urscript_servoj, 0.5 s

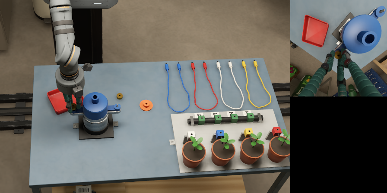R joints 24 -33 44 84 -16 61 -4, 630 4 149, 0 1 -100, 5 100 1, 24. Torso joints 822. Camera 1650 99 1634, -58 10 -81, 7 99 7
servoj([0.4251, -0.5815, 0.7742, 1.4591, -0.2773, 1.0567, -0.0780])
rq_move(206)
set_torso([0.822])

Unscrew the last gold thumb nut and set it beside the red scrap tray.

servoj([0.4738, -0.6507, 0.7792, 1.4385, -0.2936, 1.0715, -1.2622])
rq_move(221)
